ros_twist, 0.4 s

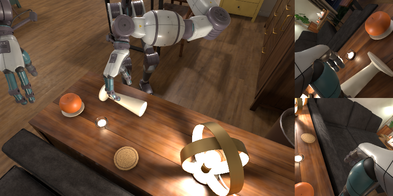R 659 -517 827, 0 0 -100, 100 0 0, 119, tips 21 -14 152, 30 130 154, 6 130 155. L 654 -201 712, 21 21 -95, -70 71 1, 87, tips 22 -4 153, 30 -112 155, 6 -112 154. Camera 1207 -251 1248, -64 19 -74, 29 96 0

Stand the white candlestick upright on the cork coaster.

right_twist: {linear: {x: 0.000, y: 0.000, z: 0.000}, angular: {x: 0.00, y: 0.00, z: 0.00}}
right_gripper: {position: 0.119}
right_thumb: {thumb_x: 0.000, thumb_y: 0.000, thumb_z: 0.000}
right_index: {index_x: 0.000, index_y: 0.000, index_z: 0.000}
right_middle: {middle_x: 0.000, middle_y: 0.000, middle_z: 0.000}
left_twist: {linear: {x: 0.029, y: 0.008, z: -0.083}, angular: {x: 0.00, y: -0.01, z: 0.01}}
left_gripper: {position: 0.073}
left_thumb: {thumb_x: 0.000, thumb_y: -0.017, thumb_z: 0.000}
left_index: {index_x: 0.000, index_y: 0.017, index_z: 0.001}
left_middle: {middle_x: 0.000, middle_y: 0.018, middle_z: 0.000}
